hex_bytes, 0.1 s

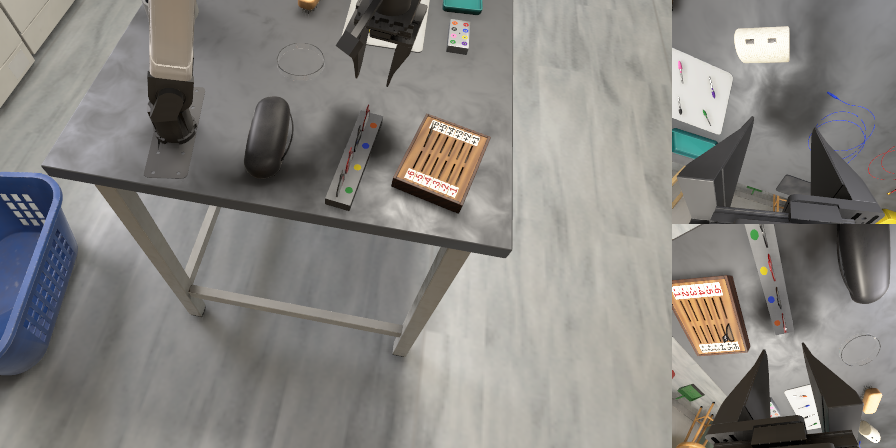R 70 498 541, -1 100 0, -95 -1 32, 45. L 96 509 1118, -1 100 -7, -2 7 100, 75. Camera 620, 3 87 49, 100 -3 0

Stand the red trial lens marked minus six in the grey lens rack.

80580A7FF7F580680066B800800800800800800000
